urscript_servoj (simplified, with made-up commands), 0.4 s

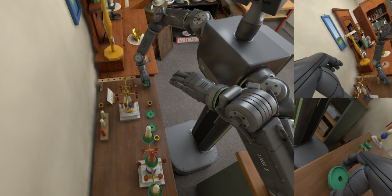R joints 50 72 -106 85 138 -42 -124, 299 -369 31, 0 0 -100, -9 100 0, 50, tips 13 9 105, 20 71 105, 6 72 105, -8 34 51, -18 33 46. L joints 56 69 -16 138 120 -63 12, 317 122 562, -2 -48 -88, -45 79 -42, 81, tips 13 10 103, 18 -89 104, 3 -90 105, -11 -90 102, -24 -88 86. Torso joints 833. Base. Camera 534 386 951, -17 -55 -81, -95 30 0
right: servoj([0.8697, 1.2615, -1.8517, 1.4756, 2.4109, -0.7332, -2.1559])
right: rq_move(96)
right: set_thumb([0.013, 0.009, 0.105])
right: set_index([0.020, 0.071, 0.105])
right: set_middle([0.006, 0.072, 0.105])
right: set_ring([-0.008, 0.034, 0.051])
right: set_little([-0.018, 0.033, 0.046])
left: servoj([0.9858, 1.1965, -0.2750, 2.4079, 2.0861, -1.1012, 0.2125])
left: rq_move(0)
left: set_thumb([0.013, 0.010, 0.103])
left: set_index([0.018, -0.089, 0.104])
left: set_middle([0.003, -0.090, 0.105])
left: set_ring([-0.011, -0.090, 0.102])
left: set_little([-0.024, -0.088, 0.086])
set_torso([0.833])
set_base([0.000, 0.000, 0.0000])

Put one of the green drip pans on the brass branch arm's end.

right: servoj([1.1309, 1.3616, -1.8768, 1.6890, 2.2250, -0.8259, -1.8234])
right: rq_move(144)
right: set_thumb([0.014, 0.022, 0.104])
right: set_index([0.020, 0.064, 0.105])
right: set_middle([0.006, 0.066, 0.104])
right: set_ring([-0.008, 0.035, 0.048])
right: set_little([-0.018, 0.034, 0.043])
left: servoj([0.9820, 1.1975, -0.2748, 2.4087, 2.0849, -1.0994, 0.2104])
set_base([0.000, 0.000, 0.0002])
